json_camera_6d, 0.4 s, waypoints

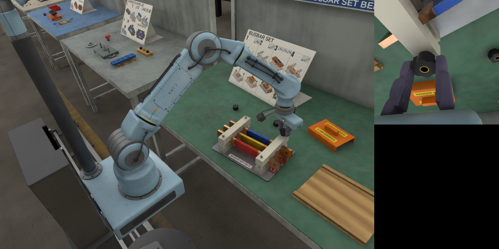R 369 16 1040, 13 77 63, -44 -53 73, 29. Camera 824, -12 -77 -63
{"arm": {"position": [0.369, 0.016, 1.040], "rotation": [-0.888, 0.371, -0.270, -0.441, -0.526, 0.728], "gripper": 0.029}}

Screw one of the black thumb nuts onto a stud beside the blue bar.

{"arm": {"position": [0.381, 0.015, 1.039], "rotation": [-0.900, -0.179, 0.398, 0.418, -0.616, 0.668], "gripper": 0.000}}
